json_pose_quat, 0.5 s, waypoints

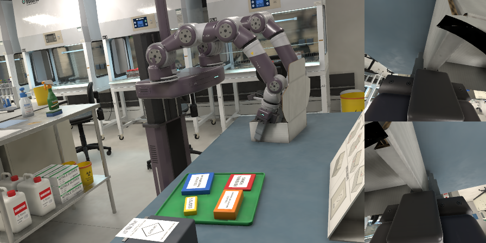R 430 -96 25, -39 -4 -92, 4 -100 2, 20. L 420 133 30, -41 -2 -91, 5 -100 0, 14. Base. Camera 1085 -1358 461, -62 75 -23, 78 60 -14
{"right": {"position": [0.430, -0.096, 0.025], "rotation": [0.015, 0.979, 0.016, -0.200], "gripper": 0.020}, "left": {"position": [0.420, 0.133, 0.030], "rotation": [0.004, 0.977, 0.026, -0.210], "gripper": 0.014}, "base": [0.000, 0.000, 0.000]}

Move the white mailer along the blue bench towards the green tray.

{"right": {"position": [0.425, -0.097, 0.019], "rotation": [0.015, 0.975, 0.016, -0.221]}, "left": {"position": [0.417, 0.131, 0.017], "rotation": [0.006, 0.974, 0.026, -0.224], "gripper": 0.011}}
